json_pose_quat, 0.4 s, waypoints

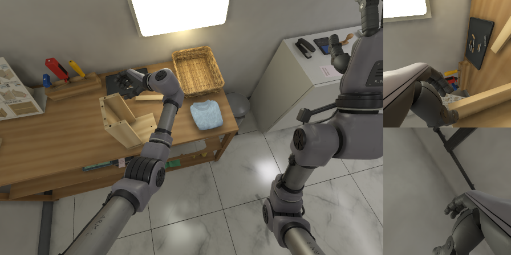R 525 -287 1409, 100 -5 -1, 2 14 99, 68, tips 14 5 124, 24 88 126, 5 88 125, -14 88 121, -37 89 109. L 639 276 1035, -31 81 -50, -93 -36 0, 36, tips 15 -21 124, 23 -72 125, 5 -72 125, -13 -72 122, -34 -73 110. Base. Head 0 66. Camera 220 0 1608, 41 0 -91, 0 -100 0
{"right": {"position": [0.525, -0.287, 1.409], "rotation": [0.544, 0.480, 0.524, 0.447], "gripper": 0.068, "thumb": [0.014, 0.005, 0.124], "index": [0.024, 0.088, 0.126], "middle": [0.005, 0.088, 0.125], "ring": [-0.014, 0.088, 0.121], "little": [-0.037, 0.089, 0.109]}, "left": {"position": [0.639, 0.276, 1.035], "rotation": [0.284, -0.714, 0.491, 0.411], "gripper": 0.036, "thumb": [0.015, -0.021, 0.124], "index": [0.023, -0.072, 0.125], "middle": [0.005, -0.072, 0.125], "ring": [-0.013, -0.072, 0.122], "little": [-0.034, -0.073, 0.110]}, "base": [0.000, 0.000, 0.000], "head": [0.000, 1.150]}

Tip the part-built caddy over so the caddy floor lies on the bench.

{"right": {"gripper": 0.069, "index": [0.024, 0.087, 0.125], "middle": [0.005, 0.089, 0.125], "ring": [-0.015, 0.088, 0.121], "little": [-0.037, 0.089, 0.110]}, "left": {"position": [0.621, 0.325, 1.005], "gripper": 0.037, "middle": [0.005, -0.072, 0.126], "ring": [-0.013, -0.073, 0.122]}}
